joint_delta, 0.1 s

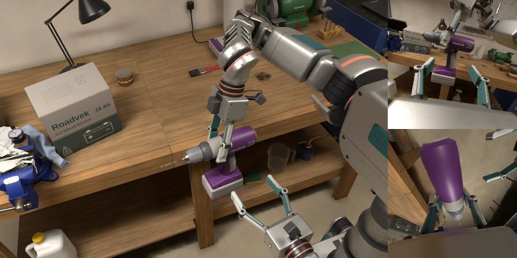R joints 115 64 -89 127 -112 105 -152, 456 -279 205, 29 15 -95, -8 99 13, 54. L joints 40 25 -63 122 -119 23 -21, 403 -151 155, 12 -99 5, -99 -12 0, 100. Torso joints 326. Camera 667 284 886, -18 -69 -70, -94 32 -7

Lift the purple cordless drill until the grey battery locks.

R529531483453476550476491 L506539493520550477478500
